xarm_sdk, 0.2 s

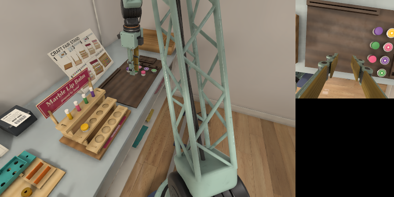R 728 -264 930, -1 2 -100, 50 -87 -2, 45. Base. Head -38 44. Camera 44 160 1443, 57 -44 -70, -61 -79 0
arm.set_servo_cartesian([728.0, -263.8, 930.2, -178.6, 0.1, 29.7])
arm.set_gripper_position(216)
base.move(0.0, 0.0, 0.0)
head.move(-37.9, 44.0)

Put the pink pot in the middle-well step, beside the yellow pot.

arm.set_servo_cartesian([754.6, -314.3, 916.0, -179.9, 0.1, 29.6])
